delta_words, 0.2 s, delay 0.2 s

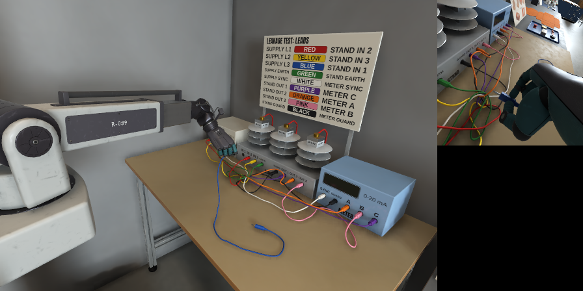R 50 424 920, 24 94 26, 60 7 -80, 0, tips 19 37 104, 19 59 104, 7 32 70, -8 29 63, -17 31 56. Base. Camera 557, 0 38 92, 100 -1 0

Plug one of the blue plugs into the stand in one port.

R right 1 up 1 near 2 tipaway 0t501509493i501494497m500500501r500500498l501500501 B505509500
